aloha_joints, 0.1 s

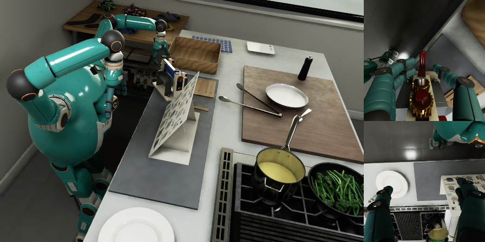R joints 4 143 42 93 -31 107 127, 278 -265 405, 0 0 -100, 0 100 0, 126, tips 0 -75 146, 12 74 147, -12 74 147. L joints 109 125 -105 99 -79 86 30, 272 614 122, 4 3 -100, 81 59 5, 34, tips 0 26 145, 12 -25 147, -12 -25 146. Torso joints 485. Base. Camera 591 -1150 1078, -6 78 -62, 98 16 10
[1.899, 2.183, -1.825, 1.735, -1.375, 1.509, 0.523, 0.27, 0.000, 0.026, 0.145, 0.012, -0.025, 0.147, -0.012, -0.025, 0.146, 0.062, 2.497, 0.725, 1.627, -0.543, 1.874, 2.222, 1.00, 0.000, -0.075, 0.146, 0.012, 0.074, 0.147, -0.012, 0.074, 0.147, 0.485, 0.000, 0.000, 0.000]

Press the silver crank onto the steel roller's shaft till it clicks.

[1.897, 2.180, -1.824, 1.733, -1.374, 1.511, 0.523, 0.27, 0.000, 0.026, 0.146, 0.012, -0.025, 0.147, -0.012, -0.025, 0.146, 0.063, 2.497, 0.725, 1.627, -0.543, 1.874, 2.222, 1.00, 0.000, -0.075, 0.146, 0.012, 0.074, 0.147, -0.012, 0.074, 0.147, 0.485, 0.000, 0.000, 0.000]
